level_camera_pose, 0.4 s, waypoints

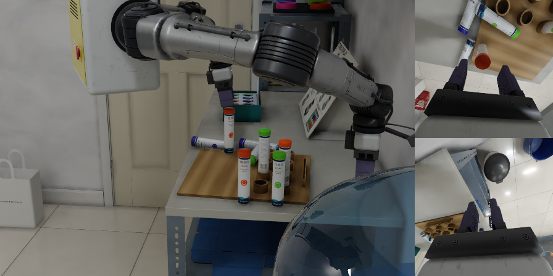R 355 516 1207, 1 100 0, -28 0 -96, 26. L 58 480 1692, 17 98 -1, -5 0 -100, 61. Base. Camera 1528, 0 34 94, 100 0 0
R589629552501600500472500404026 L515620673517598499495500400061 B500500500

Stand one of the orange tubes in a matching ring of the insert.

L514630674517598499494500400056
